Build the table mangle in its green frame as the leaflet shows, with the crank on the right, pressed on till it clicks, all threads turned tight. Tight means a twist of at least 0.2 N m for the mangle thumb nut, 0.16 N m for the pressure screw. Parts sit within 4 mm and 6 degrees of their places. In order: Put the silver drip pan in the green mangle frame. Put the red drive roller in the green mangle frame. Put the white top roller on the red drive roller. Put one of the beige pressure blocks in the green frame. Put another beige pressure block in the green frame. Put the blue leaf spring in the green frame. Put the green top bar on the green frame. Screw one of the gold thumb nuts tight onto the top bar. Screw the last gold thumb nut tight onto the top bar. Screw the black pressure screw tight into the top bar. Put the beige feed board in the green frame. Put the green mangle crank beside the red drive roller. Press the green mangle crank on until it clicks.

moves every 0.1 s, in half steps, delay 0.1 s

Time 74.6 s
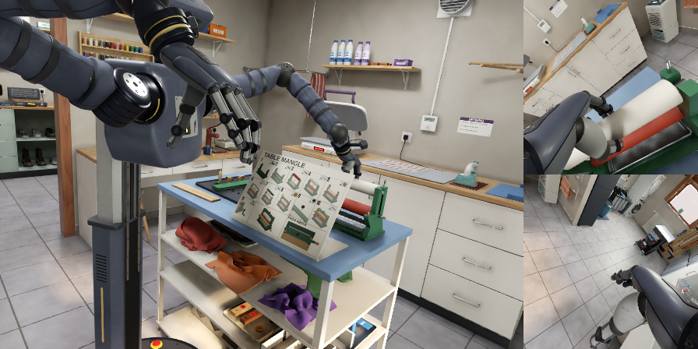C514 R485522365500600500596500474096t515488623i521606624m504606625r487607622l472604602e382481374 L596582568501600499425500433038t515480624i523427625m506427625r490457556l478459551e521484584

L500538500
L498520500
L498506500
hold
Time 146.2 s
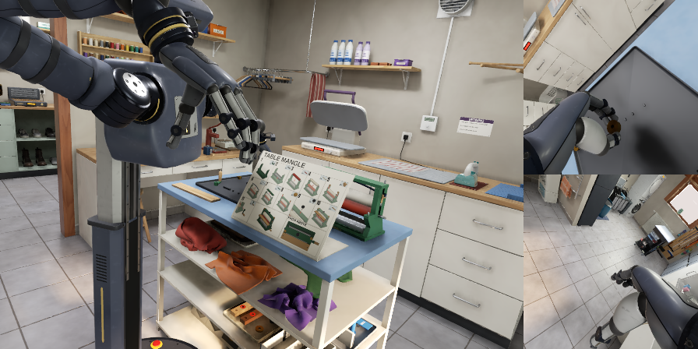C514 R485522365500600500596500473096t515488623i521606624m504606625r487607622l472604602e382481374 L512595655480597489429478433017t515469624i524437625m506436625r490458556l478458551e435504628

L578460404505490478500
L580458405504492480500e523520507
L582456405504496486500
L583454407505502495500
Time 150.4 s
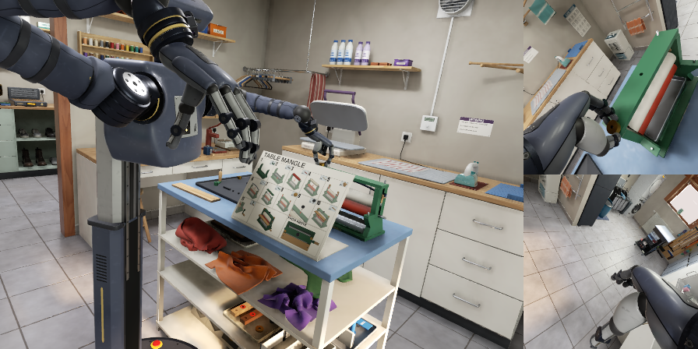C514 R485522365500600500596500474096t515488623i521606624m504606625r487607622l472604602e382481374 L570568590502600501402502479020t514471624i524436625m506435625r490457556l478458551e476512627

L514500516498500504500i500499500
L492500568500500502500m500501500
L468498563i500499500r500500501l500500501
L460500530e460498513
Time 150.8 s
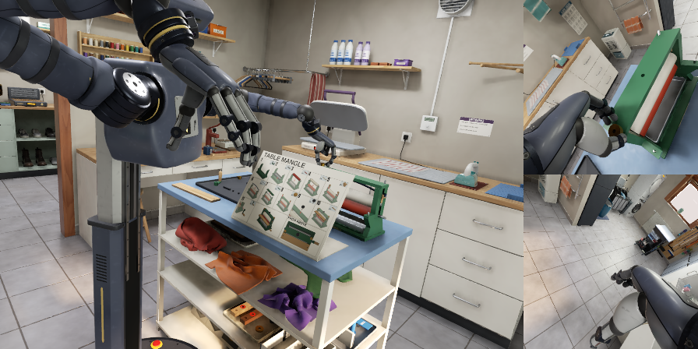C514 R485522364500600500596500473096t515488623i521606624m504606625r487607622l472604602e382481374 L571568593499600500402499480027t521477625i524435625m506435625r490457556l478458551e477512626

L482502462t496496499r500501502l500501502
L513502421t499500500m500499500l501502502
L533502427t500501500r500500502l501501502
L534500470i500506499r500500502
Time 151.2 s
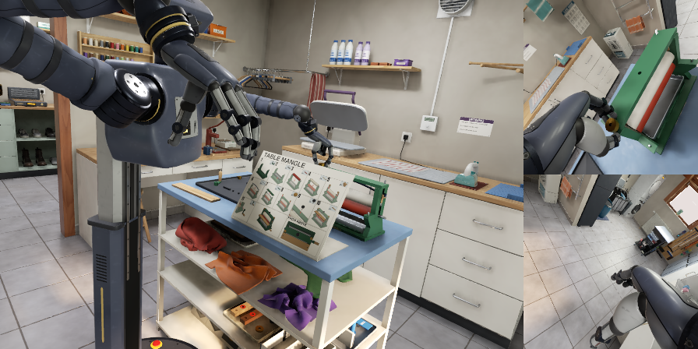C514 R486521366500600499596500474096t515488623i521606624m504606625r487607622l472604602e382481374 L570568587500600500402500479024t514470624i524432626m506430626r490458558l478460553e476513626

L511496540i500501500m500503500l500500502
L486498585m500501500r500500502l500501503
L466502568t499500500r500500502l501502503
L465502526m500499500l501501502
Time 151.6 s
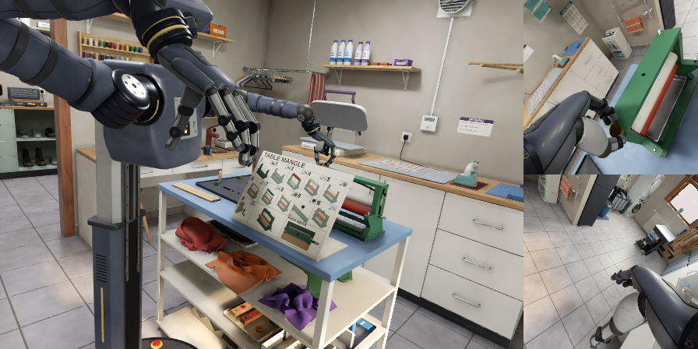C514 R485522364500600500596500473096t515488623i521606624m504606625r487607622l472604602e382481374 L571567594500600500402500479026t518476625i524435625m506435625r490458561l478460556e477513626

L487502454r500500502l500500502
L512500415
L531500425r500500502
L533500476i500505499l500500501
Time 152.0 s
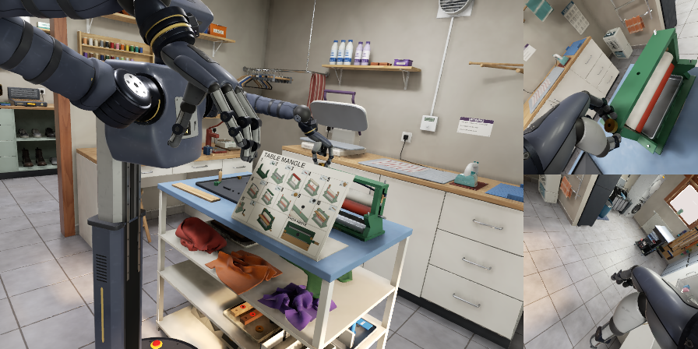C514 R486521365500600500596500474096t515488623i521606624m504606625r487607622l472604602e382481374 L570568586500600500402500479026t515472624i524433626m506430626r490458563l478461558e476513626

L513498546t500500501i500501500m500503500r500501501
L488500585m500501500r500501501
L468500567t499500500l501500501
L465500520t494494499r500501501
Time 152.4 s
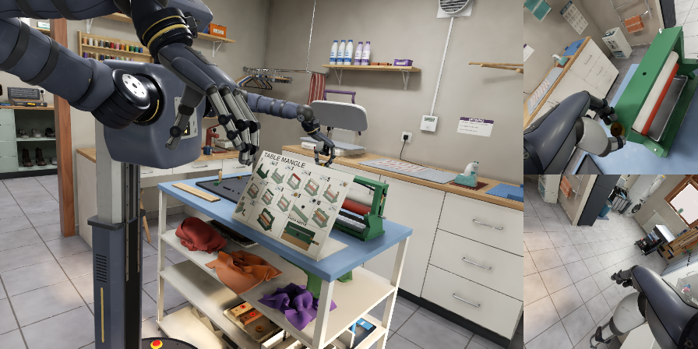C514 R485522364500600500596500473096t515488623i521606624m504606625r487607622l472604602e382481374 L571568595500600500402500479026t517476625i524435625m506434625r490459565l478461559e477513626

L486502452
L512500415
L531500427r500500501
L533500476
